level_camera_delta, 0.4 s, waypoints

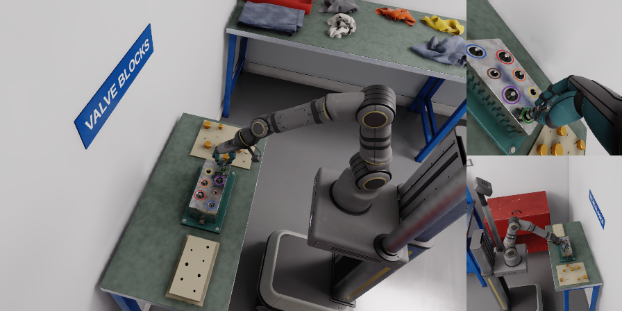R 47 892 668, 0 100 0, -100 0 9, 9, tips 13 29 104, 20 50 105, 5 52 105. Base. Camera 1018, 7 78 62, 100 -9 0

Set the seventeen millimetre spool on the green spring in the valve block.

R500510500500500500491t501513496i499494498m499493497 B500500500
